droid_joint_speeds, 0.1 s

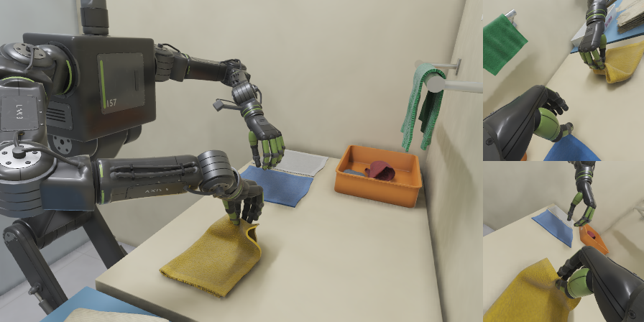R joints 61 40 -75 93 105 -50 -52, 463 -45 894, 2 23 -97, 4 97 23, 0, tips 15 36 125, 22 51 126, 5 51 127, -13 47 122, -28 49 109. L joints 73 68 -86 129 49 -44 40, 438 168 954, 15 -10 -98, -81 56 -18, 24, tips 15 -27 125, 21 -67 125, 4 -66 126, -12 -67 122, -28 -69 109. Torso joints 440. Base. Camera 739 -710 1293, -36 87 -34, 91 40 5

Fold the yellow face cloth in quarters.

[0.01, 0.08, -0.01, 0.01, 0.18, 0.04, -0.14, 1.00, 0.000, 0.000, 0.000, 0.000, 0.000, 0.000, 0.000, 0.000, 0.000, 0.000, 0.000, 0.000, 0.000, 0.000, 0.000, 0.00, 0.00, 0.00, 0.00, 0.00, 0.00, 0.00, 0.74, 0.000, 0.000, 0.000, 0.000, 0.000, 0.000, 0.000, 0.000, 0.000, 0.000, 0.000, 0.000, 0.000, 0.000, 0.000, 0.001, 0.000, 0.000, 0.00]
